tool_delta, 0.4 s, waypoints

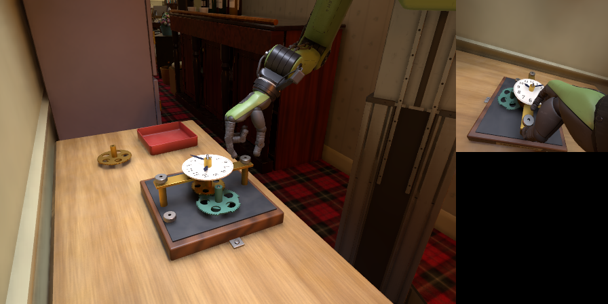R 42 311 628, 7 96 -28, -98 0 -22, 23, tips 15 20 124, 15 73 125, 6 43 74, -10 40 66. Base. Camera 430, 0 44 90, 100 -1 0

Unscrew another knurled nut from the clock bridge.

R496500512500500498499t500500500i500499500m500500500r500500500 B500500500
